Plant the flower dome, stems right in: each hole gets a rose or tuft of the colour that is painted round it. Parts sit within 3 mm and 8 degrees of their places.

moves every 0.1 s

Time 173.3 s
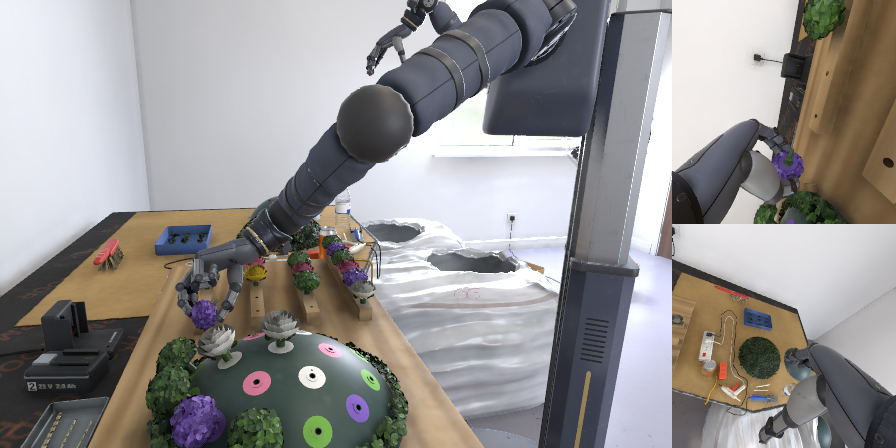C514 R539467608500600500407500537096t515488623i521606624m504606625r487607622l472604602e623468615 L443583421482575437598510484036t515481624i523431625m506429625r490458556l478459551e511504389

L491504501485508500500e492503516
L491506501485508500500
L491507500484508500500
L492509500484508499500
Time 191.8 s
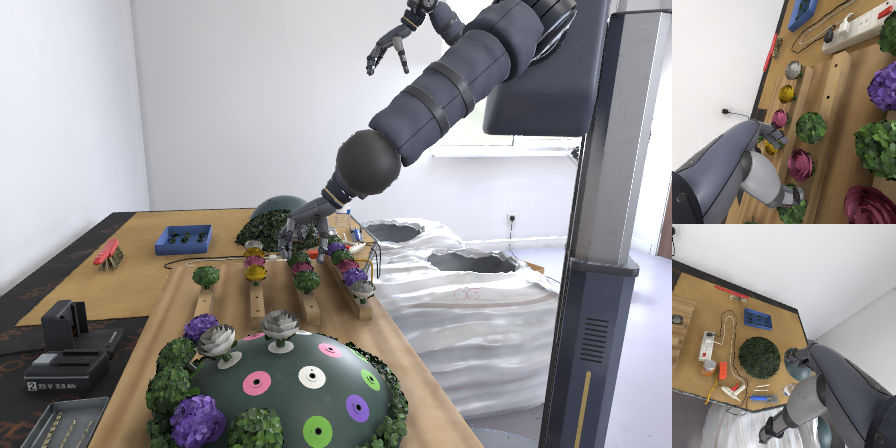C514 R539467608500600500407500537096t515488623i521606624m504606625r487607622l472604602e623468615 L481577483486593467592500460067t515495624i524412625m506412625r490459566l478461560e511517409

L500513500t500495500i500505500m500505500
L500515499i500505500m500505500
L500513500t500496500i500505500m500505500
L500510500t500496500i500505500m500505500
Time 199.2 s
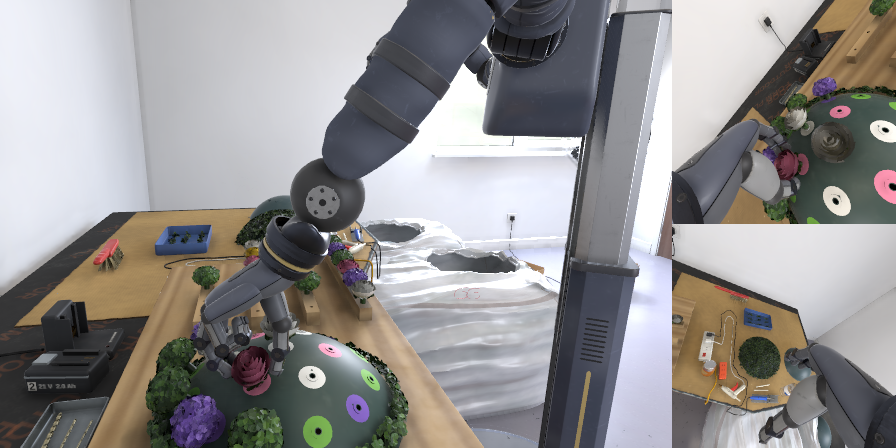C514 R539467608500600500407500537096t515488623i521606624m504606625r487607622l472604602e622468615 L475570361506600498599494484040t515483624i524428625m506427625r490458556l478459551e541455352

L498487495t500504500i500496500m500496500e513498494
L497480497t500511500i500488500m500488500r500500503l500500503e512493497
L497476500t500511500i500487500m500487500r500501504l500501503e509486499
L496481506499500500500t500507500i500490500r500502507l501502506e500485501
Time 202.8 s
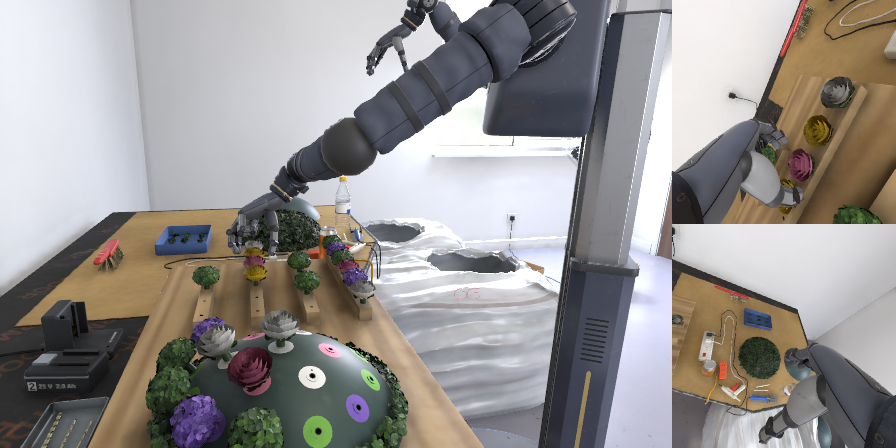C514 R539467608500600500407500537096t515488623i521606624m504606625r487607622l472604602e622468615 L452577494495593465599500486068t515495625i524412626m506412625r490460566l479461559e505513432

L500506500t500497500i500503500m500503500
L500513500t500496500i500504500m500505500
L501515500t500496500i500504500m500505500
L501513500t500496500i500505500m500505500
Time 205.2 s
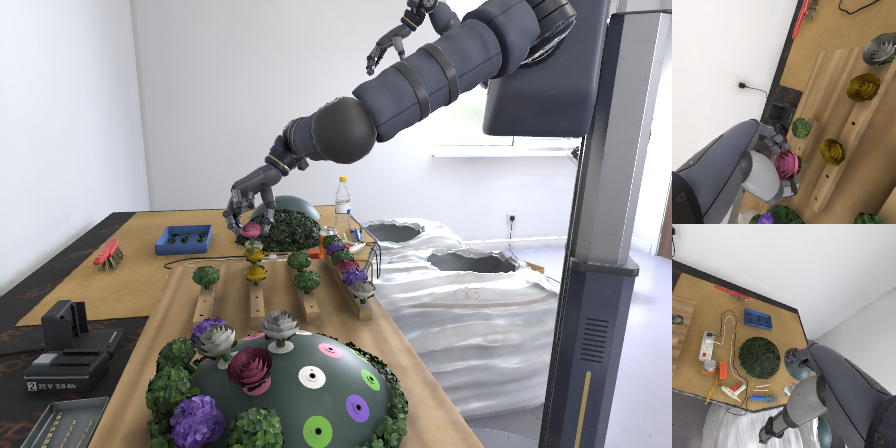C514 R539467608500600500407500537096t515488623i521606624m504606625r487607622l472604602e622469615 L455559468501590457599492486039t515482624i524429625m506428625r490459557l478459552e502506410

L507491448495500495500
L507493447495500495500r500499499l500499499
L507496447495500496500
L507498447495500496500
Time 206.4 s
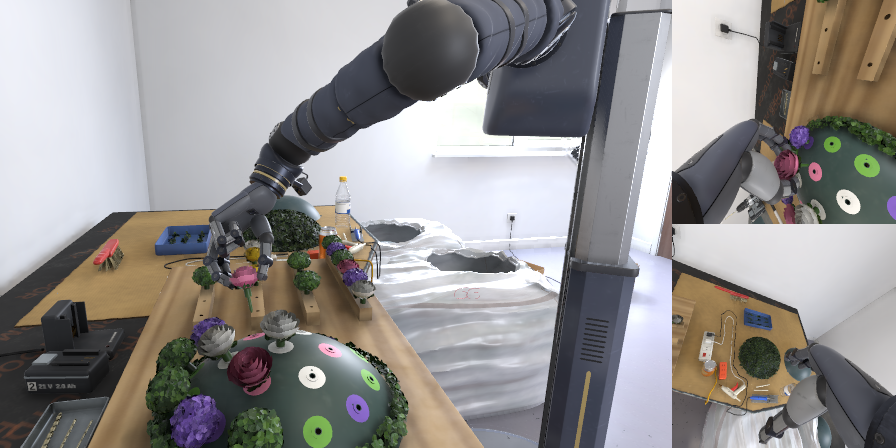C514 R539467608500600500407500537096t515488623i521606624m504606625r487607622l472604602e622468615 L465560401516579441596473489036t515481624i524430625m506430625r490458556l478458551e522485365

L504508480
L503508490
L501505497
hold
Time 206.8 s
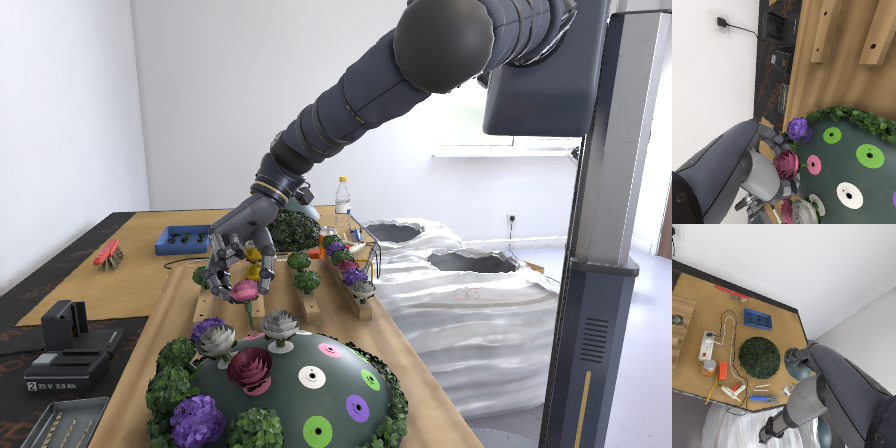C514 R539467608500600500407500537096t515488623i521606624m504606625r487607622l472604602e622468615 L466562397516579441596473489036t515481624i524430625m506430625r490458556l478458551e525483363

L500500500
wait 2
L501503500
L502506499
L502508499
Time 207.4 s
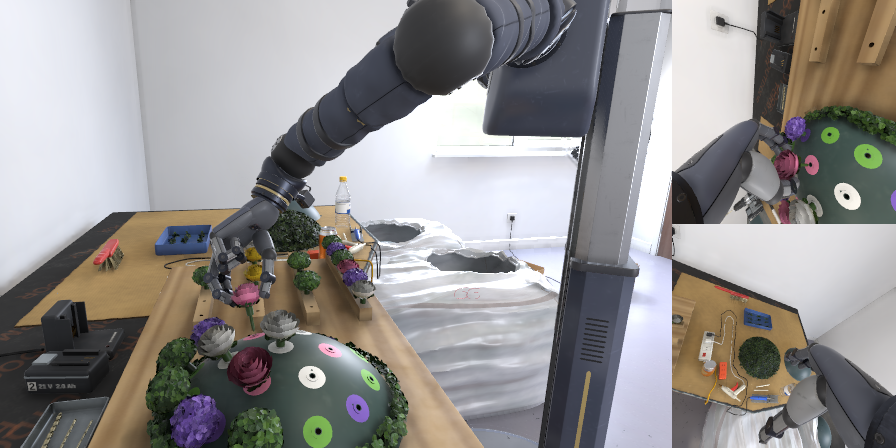C514 R539467608500600500407500537096t515488623i521606624m504606625r487607622l472604602e622468615 L467564397516579441596473489036t515481624i524430625m506430625r490458556l478458551e525484363

L502508498
L502509497
L502510497
L503510498
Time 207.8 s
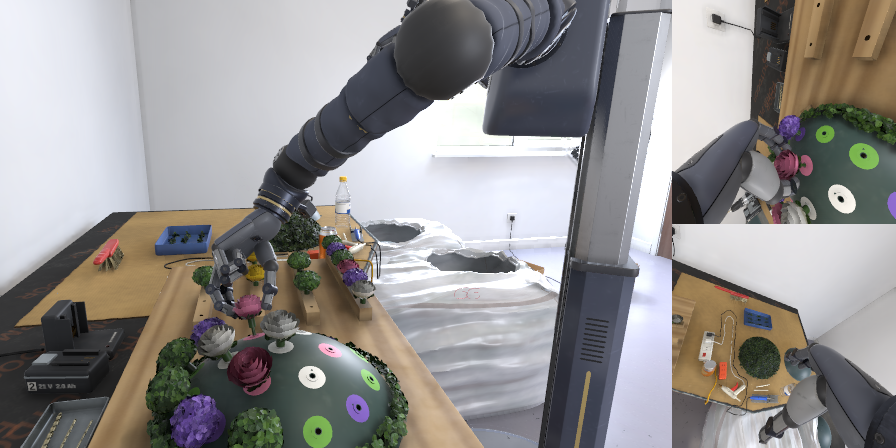C514 R539467608500600500407500537096t515488623i521606624m504606625r487607622l472604602e622468615 L468568396516579441596473489036t515481624i524430625m506430625r490458556l478458551e525485363

L503508498
L502506498
L501504499
L500502499
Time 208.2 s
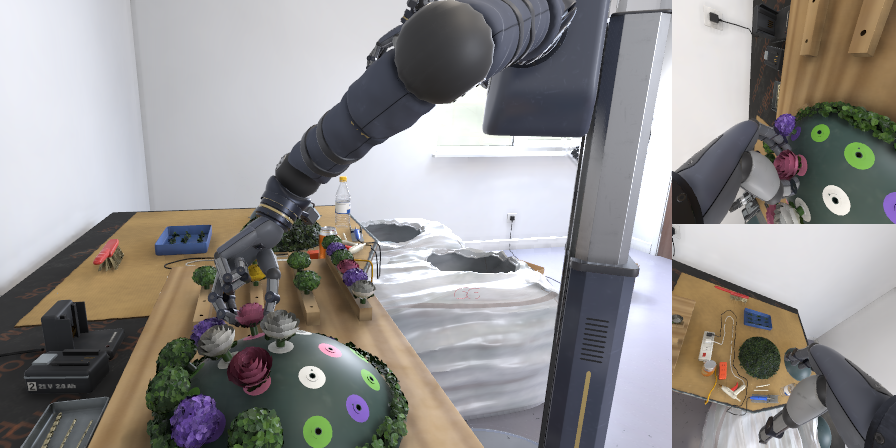C514 R539467608500600500407500537096t515488623i521606624m504606625r487607622l472604602e622468615 L468571395516579441596473489036t515481624i524430625m506430625r490458556l478458551e525486363

hold
hold
Lt501492499i500504499m499504500r500499500
L500500500t500497500i500501500m500501500
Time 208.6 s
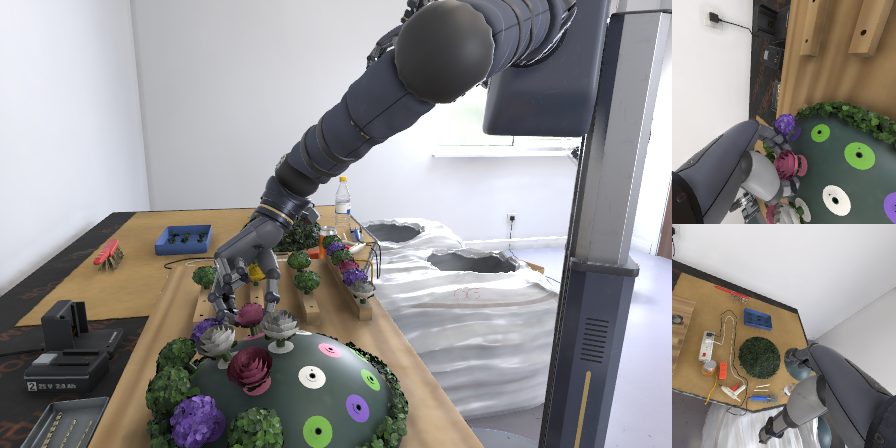C514 R539467608500600500407500537096t515488623i521606624m504606625r487607622l472604602e622468615 L468571395516579441596473489037t515481624i524430625m506429625r490457556l478458551e525486363

L500499500t500501500i500499500m500499500r500501500
L500498501t500502500i500498500m500498500r500501500
L498493502t500503500i500497500m500497500
L497488504t500504500i500496500m500496500
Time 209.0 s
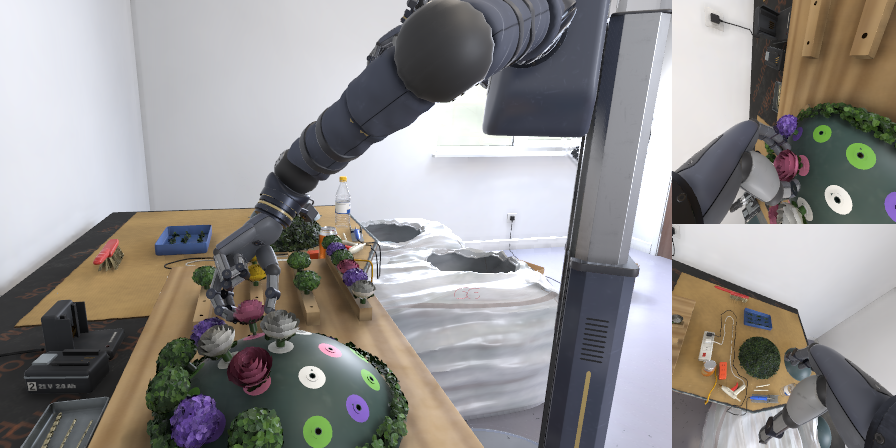C514 R539467608500600500407500537096t515488623i521606624m504606625r487607622l472604602e622468615 L468569396516579441596473489043t514485624i524427625m506426625r490458556l478458551e525485363

L497485508t500511500i500487500m500487500r500500503l501502504
L498485514t501511500i500485500m500486500r500501503l500501503
L503490525502502501500t501507500i500489500r500501507l501502506
L507496535504503502500l500501503
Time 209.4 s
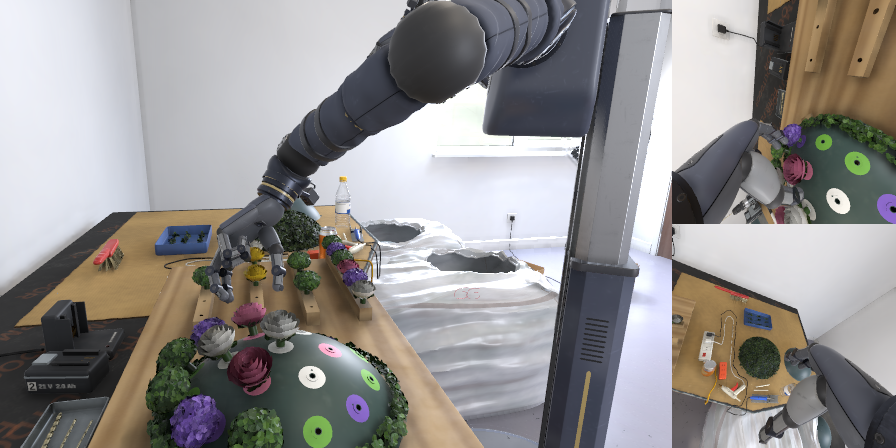C514 R539467608500600500407500537096t515488623i521606624m504606625r487607622l472604602e622468615 L468564404513580442596474487068t515495624i524412626m506412625r491459562l479460556e524486364

L510501543505504503500l500500503e490510511
L513504547506505504500r500500502l500500502
L513505547507506505500r500500502
L514507546507506505500
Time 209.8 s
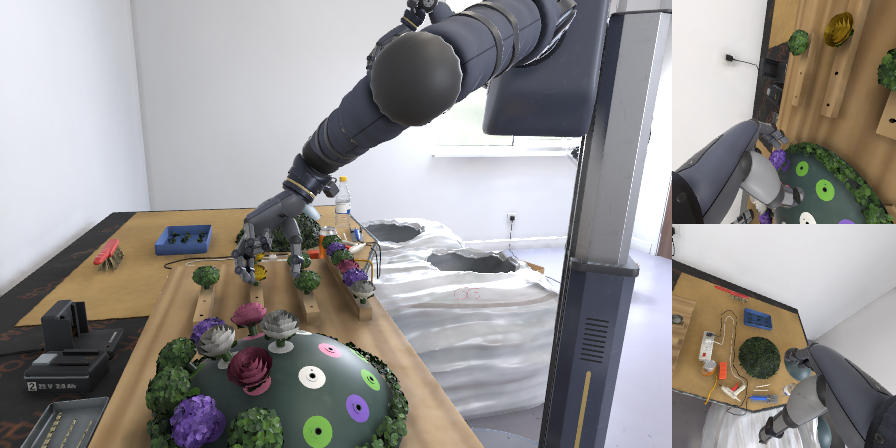C514 R539467608500600500407500537096t515488623i521606624m504606625r487607622l472604602e622468615 L473565425504586449596483477068t515495624i524412626m506412625r490459565l478461558e520491370

L514508546507506504500r500500501l501500501
L514508547507506504500
L513509547507506505500
L513510546507506505500e493521523
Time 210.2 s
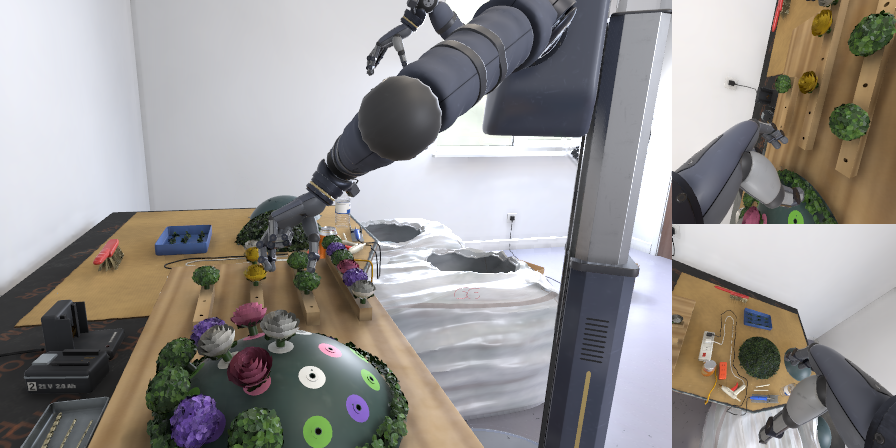C514 R539467608500600500407500537096t515488623i521606624m504606625r487607622l472604602e622468615 L479569446493591459594492467068t515495624i524412626m506412625r491459566l479461559e517502378

L513511544506505504500e493520524
L512512542506505504500
L511512535505504503500
L508511527
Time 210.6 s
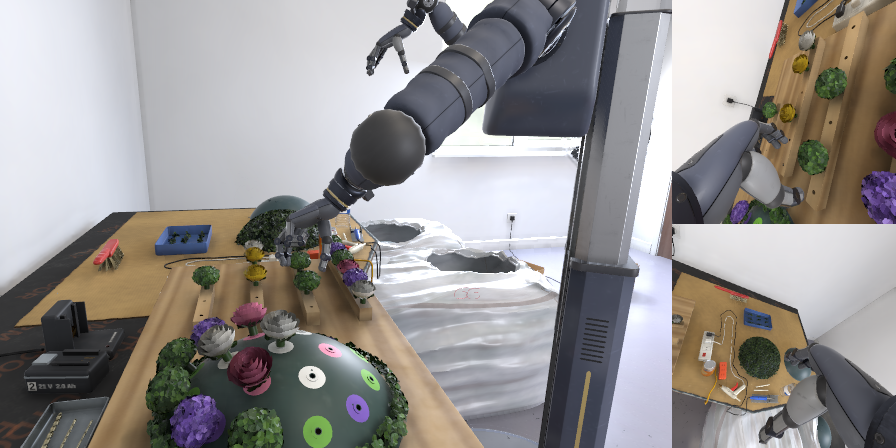C514 R539467608500600500407500537096t515488623i521606624m504606625r487607622l472604602e622468615 L483575463486593466592499461068t515495624i524412626m506412625r491459566l479461559e516511389

L505510517501501501500
L503508509
hold
hold
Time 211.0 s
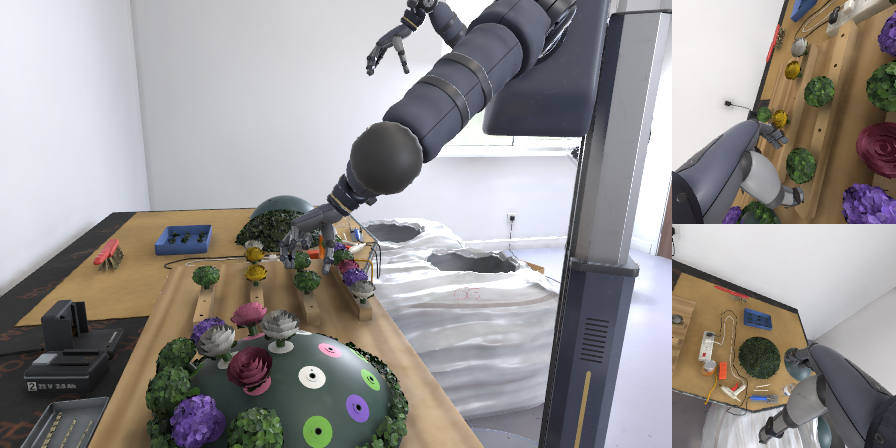C514 R539467608500600500407500537096t515488623i521606624m504606625r487607622l472604602e622468615 L484577467485593467592500460068t515495624i524412626m506412625r491459566l479461559e516514393

hold
hold
hold
Le508508499
L500500500e519518498
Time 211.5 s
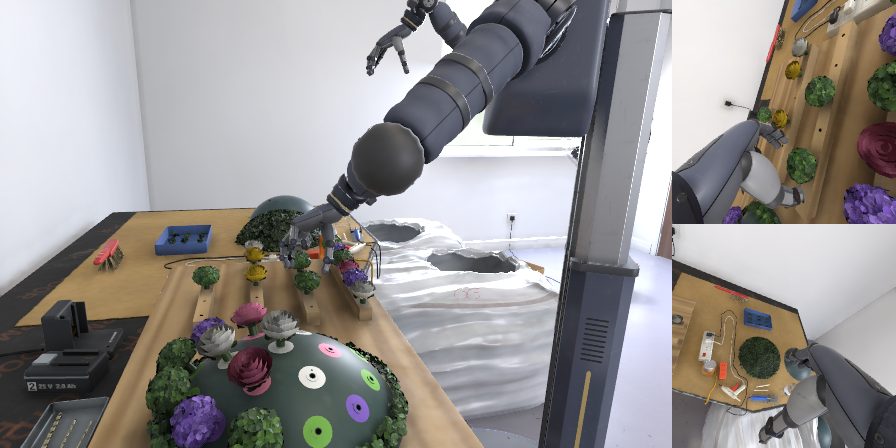C514 R539467608500600500407500537096t515488623i521606624m504606625r487607622l472604602e622468615 L484577467485593467592500460068t515495624i524412626m506412625r491459566l479461559e517516393

Le525522499
L500500500e526523500
Le527523502
Le529522504
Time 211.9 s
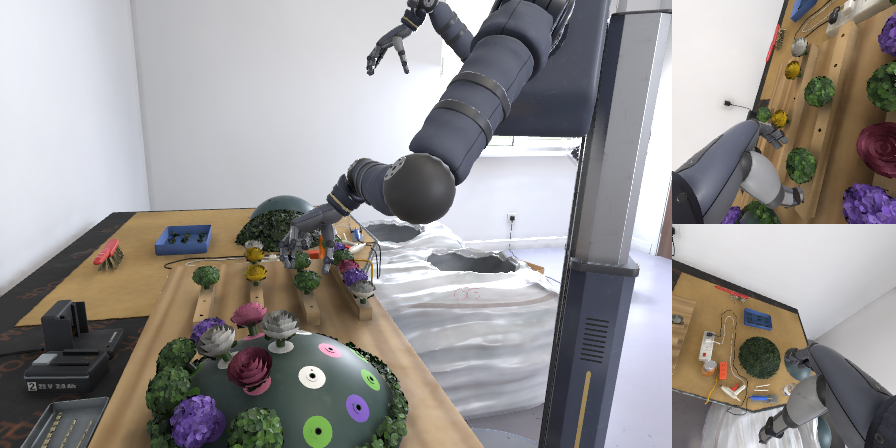C514 R539467608500600500407500537096t515488623i521606624m504606625r487607622l472604602e622469615 L484577467486593467592500460068t515495624i524412626m506412625r491459566l479461559e528525393

Le530521506
Le531522509
Le532521511
Le533520514
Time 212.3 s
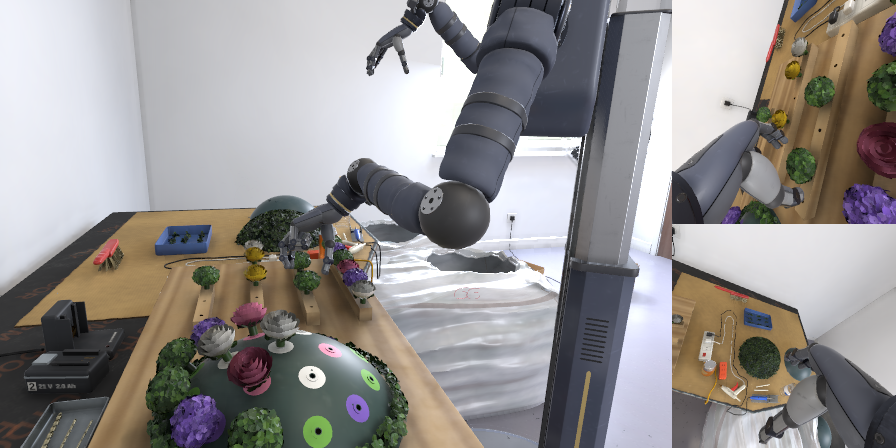C514 R539467608500600500407500537096t515488623i521606624m504606625r487607622l472604602e622468615 L484577467486593467592500460068t515495624i524412626m506412625r491459566l479461559e542535397

Le533519517
Le534518520
Le534516523
Lt500499500m500501500e534513526
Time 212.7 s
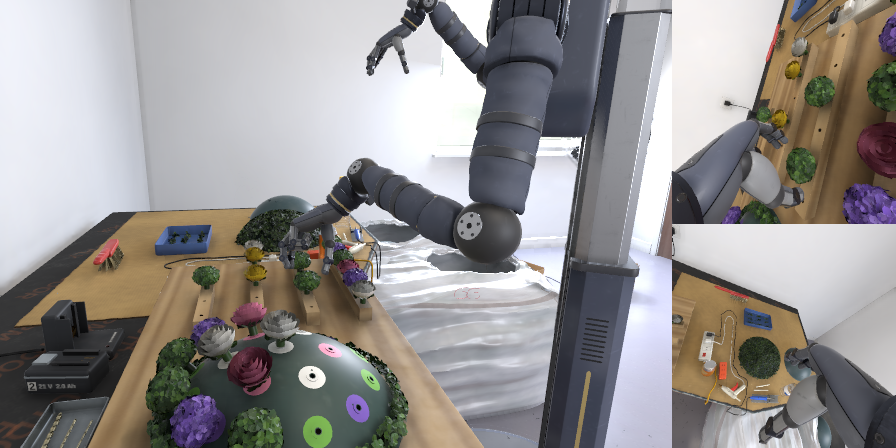C514 R539467608500600500407500537096t515488623i521606624m504606625r487607622l472604602e622468615 L484577467486593467592500460068t515495624i524412626m506412625r491459566l479461559e557543405

L500504500t500495500i500504500m500505500e526509520
L500510500500500500500e513504509
L500513500t500495500i500505500m500505500
L500514499t500496500i500505500m500505500
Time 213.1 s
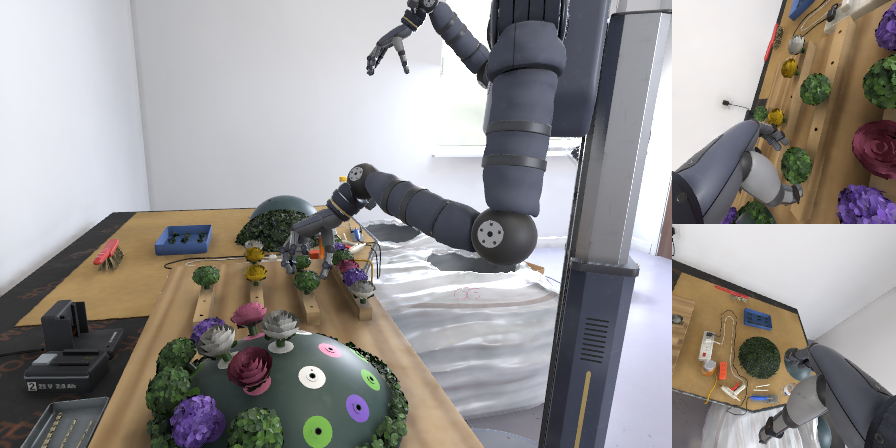C514 R539467608500600500407500537096t515488623i521606624m504606625r487607622l472604602e622468615 L484581467486593467592500460059t515491624i524416626m506417625r491459566l479461559e564545411

L500512500t500496500i500505500m500505500
L500508500t500496500i500505500m500505500
L500504500t500496500i500505500m500505500
Lt500496500i500505500m500505500
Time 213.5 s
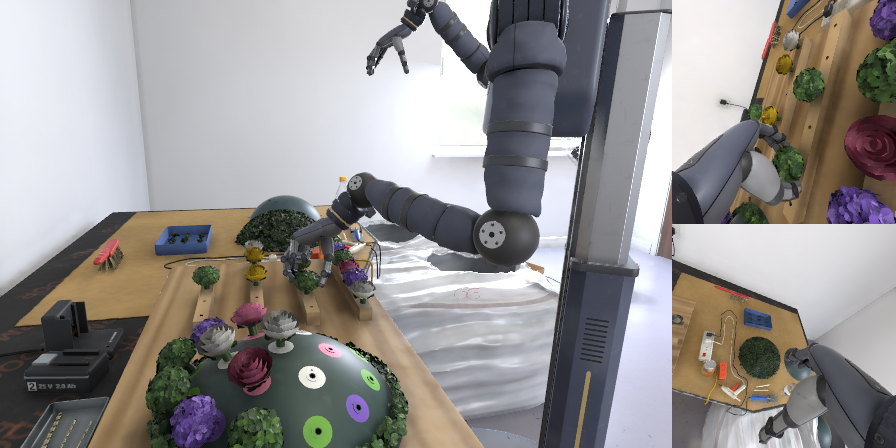C514 R539467608500600500407500537096t515488623i521606624m504606625r487607622l472604602e622468615 L484585466486593467592500460049t515486624i524422626m506423625r491459566l479461559e565545411

Lt500501500i500505500m501500500
Lt500498500i500501500m500501500
Lt500493499i500502499m500502499r500500499
Lt501488499i499503499m499505499r500500497l500500497
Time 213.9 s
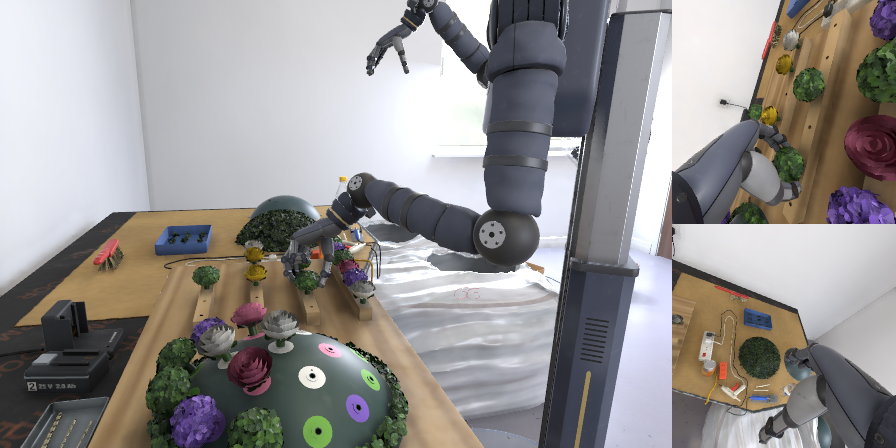C514 R539467608500600500407500537096t515488623i521606624m504606625r487607622l472604602e622468615 L484585466486593467592500460047t515486624i524424625m506424625r491459565l479461559e565545410

Lt501488498i499505499m500506498
L500500500t501488499i499507500m500507499r499500497
L500496500r499500497l501499498
L500490500t500489499i500507499l501499498
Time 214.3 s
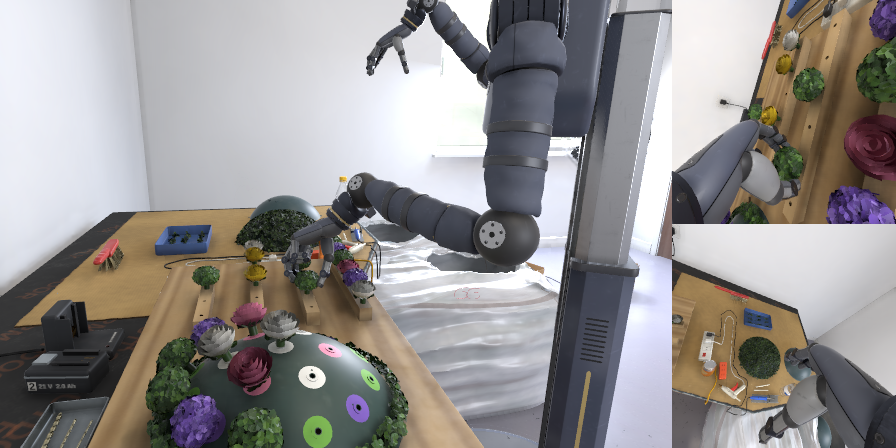C514 R539467608500600500407500537096t515488623i521606624m504606625r487607622l472604602e622468615 L484585466486593467592500460043t516484624i523425626m506425625r490460562l479461556e564545410

L500484498r500500497l500499498
L501480494
L503481482501500500500i499504499r500499497l500500498
L506484467502499500500
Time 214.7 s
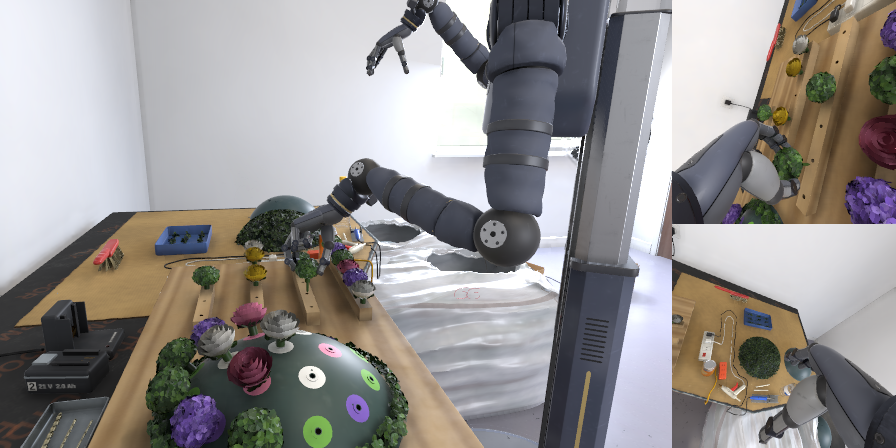C514 R539467608500600500407500537096t515488623i521606624m504606625r487607622l472604602e622468615 L485576463486593468592500460041t515483624i524427625m506427625r490459559l478459553e565544407

L508486455505497501500r500499498l500499498
L509487449507496502500t501488498i500507499m500507498r500499498
L509488447508495502500
L508489447508495503500e528471452
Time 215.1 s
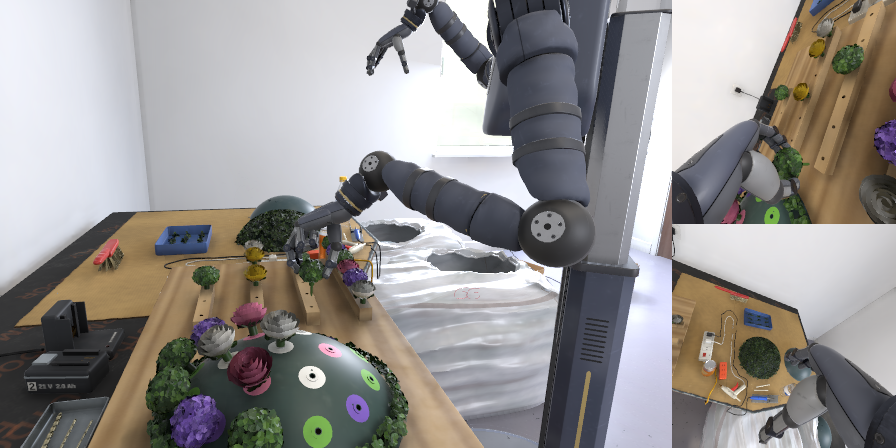C514 R539467608500600500407500537096t515488623i521606624m504606625r487607622l472604602e622468615 L489571442485596476594506466039t515482624i524428625m507428625r490458556l478458551e575537388

L508490447509495503500e530466455
L509491447509495502500e533463461
L509492447509495502500e534461467
L509492447509495503500e533459472
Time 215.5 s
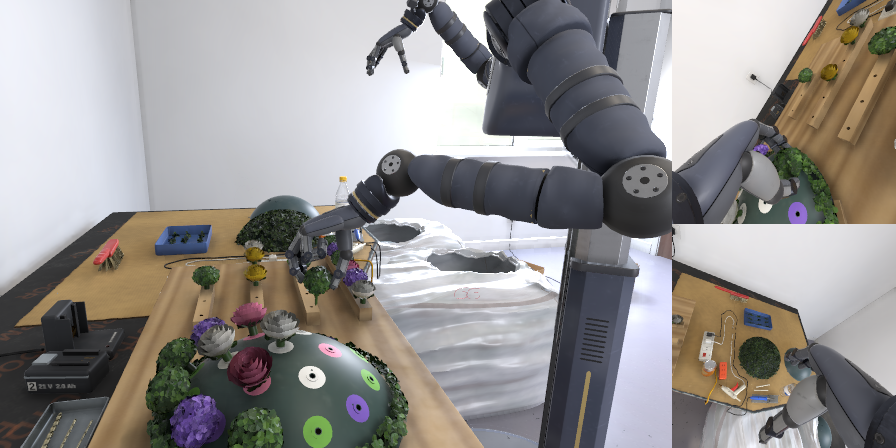C514 R539467608500600500407500537096t515488623i521606624m504606625r487607622l472604602e622468615 L492567419483598489596514474038t515481624i524428625m507428625r490458556l478458551e589520370

L509493446508495503500e532461479
L508493446508494502500e530463484
L508494446509494502500e525463487
L508495446509495503500e521466490
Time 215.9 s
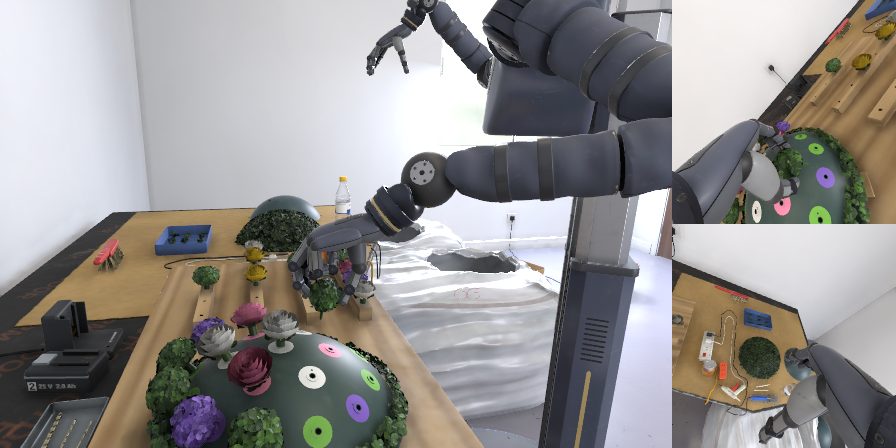C514 R539467608500600500407500537096t515488623i521606624m504606625r487607622l472604602e622468615 L495564399480598499597519483038t515481624i524428625m507428625r490458556l478458551e601503362

L508496449508495503500e516471493
L507497455507495502500e513481498
L506498459506496502500e512494504
L506499460506496502500e511502507
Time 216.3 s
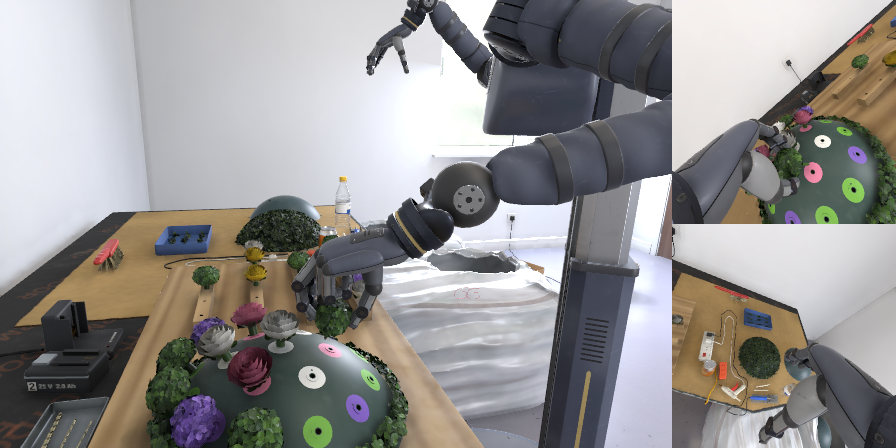C514 R539467608500600500407500537096t515488623i521606624m504606625r487607622l472604602e623468615 L499562375476597510597525493037t515481624i524429625m507428625r490458556l478458551e608494361

L505499459507496502500e509510509
L505500456507496502500e508525517
L505501451508496502500e502542525
L505505452508496502500e492543523
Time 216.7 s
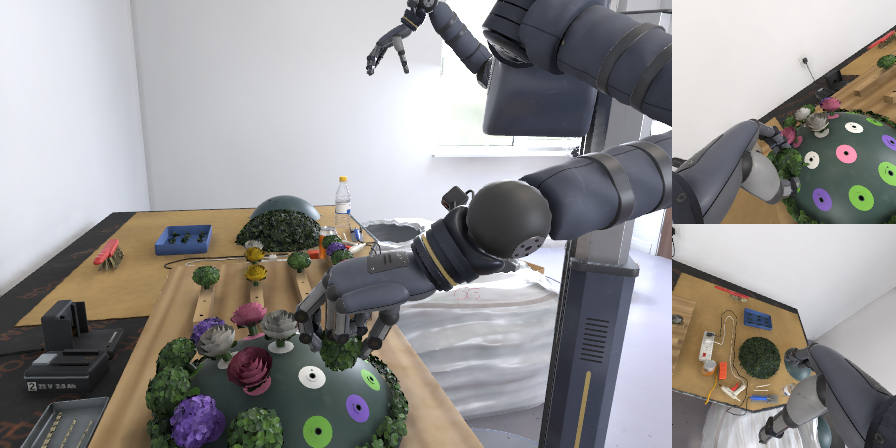C514 R539467608500600500407500537096t515488623i521606624m504606625r487607622l472604602e622468615 L501562356472594519596528503037t515481624i524429625m507428625r490458556l478458551e611504368

L503510458506497502500
L500515468503498501500
L496519483501499500500
L495520495501499500500
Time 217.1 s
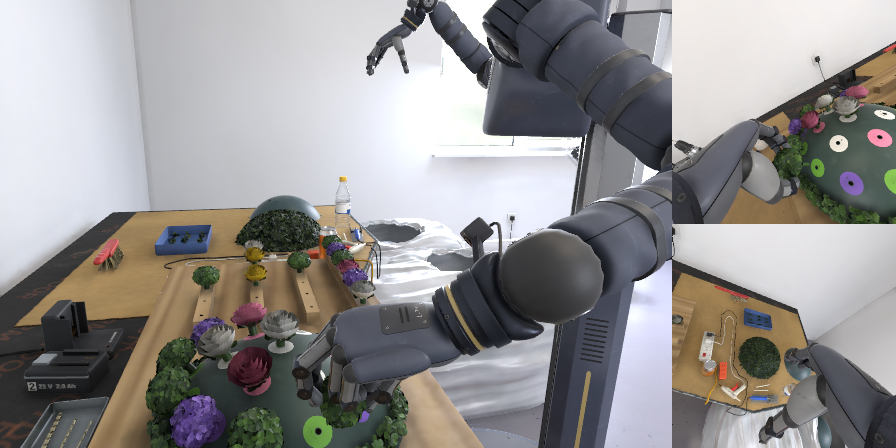C514 R539467608500600500407500537096t515488623i521606624m504606625r487607622l472604602e622468615 L501568342469592524595530508037t515481624i524429625m507428625r490458556l478458551e604514371

L496515503
L497509505
hold
hold
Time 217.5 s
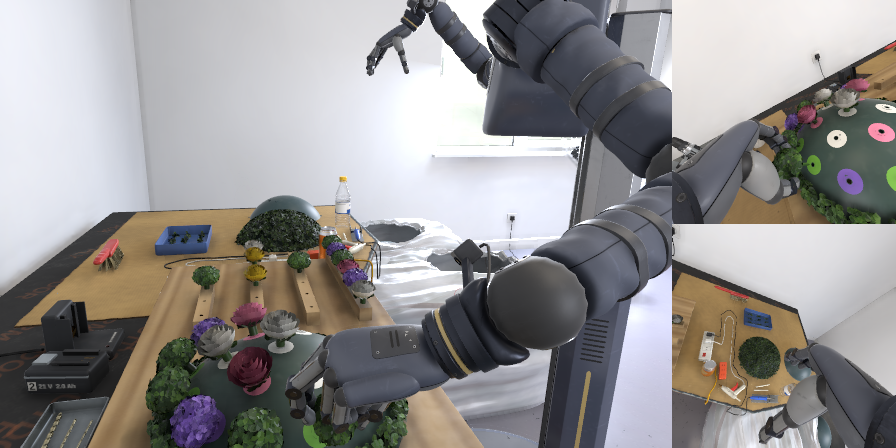C514 R539467608500600500407500537096t515488623i521606624m504606625r487607622l472604602e622468615 L500572343469592525595530508037t515481624i524429625m507428625r490458556l478458551e601517372

hold
L499502501
L498505503
L498506504
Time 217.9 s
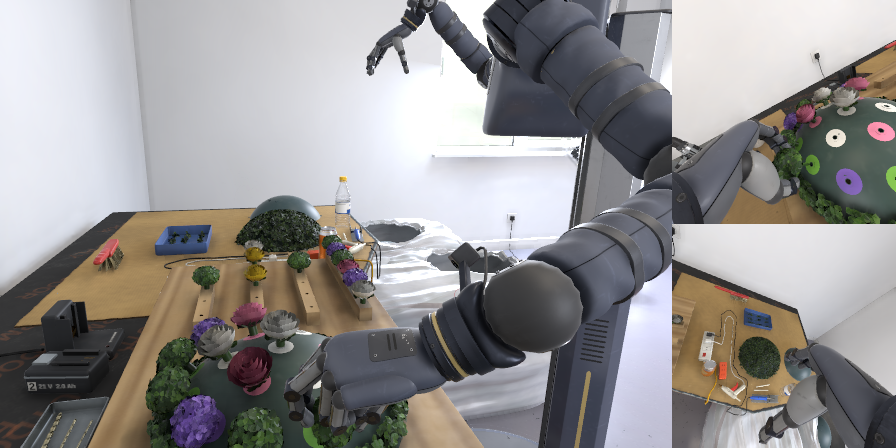C514 R539467608500600500407500537096t515488623i521606624m504606625r487607622l472604602e622468615 L499574344469592524595530508037t515481624i524429625m507428625r490458556l478458551e601517372

L498506505
L498507506
L497508506
L497508506
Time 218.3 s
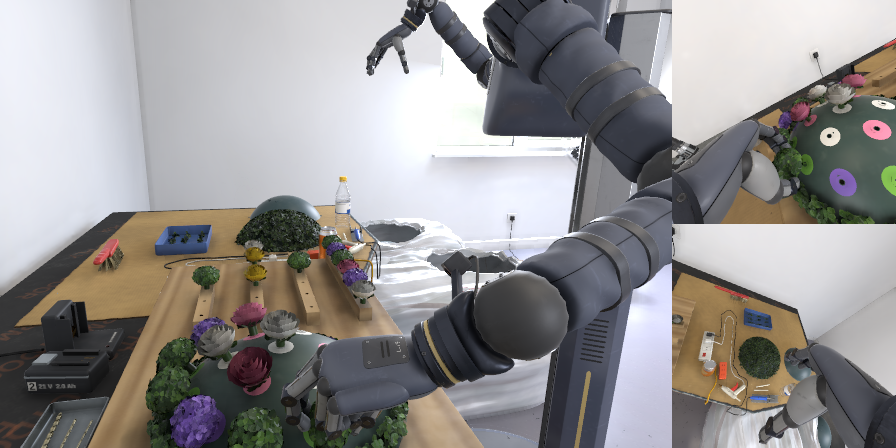C514 R539467608500600500407500537096t515488623i521606624m504606625r487607622l472604602e622468615 L498577347469592525595530508037t515481624i524429625m507428625r490458556l478458551e600519374

L497507505
L498506504
L498504503
hold
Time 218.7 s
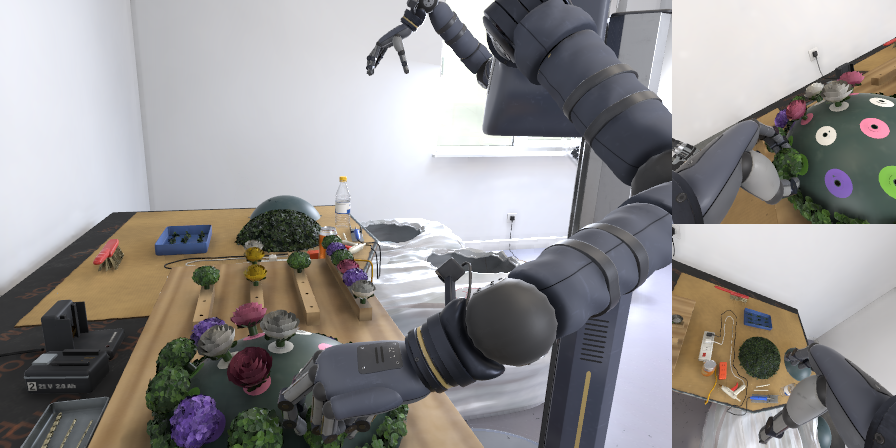C514 R539467608500600500407500537096t515488623i521606624m504606625r487607622l472604602e622468615 L497579348469592524595530509037t515481624i524429625m507428625r490458556l478458551e599521375

hold
hold
L500500500t501492499i499504500m499503500r500499500
L501499499t500497500i500501500m500501500
